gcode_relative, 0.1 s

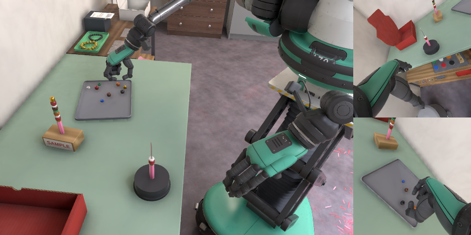R 359 -571 59, 0 1 -100, 90 -43 0, 9, tips 17 30 107, 18 64 108, 7 44 74, -9 40 65, -21 39 59. L 437 52 147, 1 -1 -100, -86 51 -1, 96, tips 15 12 123, 21 -106 124, 4 -106 125, -13 -107 122, -28 -104 102. Camera 829 191 617, -55 -54 -64, -72 69 5

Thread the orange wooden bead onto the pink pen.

T1 G91 G1 X-4.8 Y-12.6 Z-8.4 A0.0 B-0.1 C1.0 S9.0
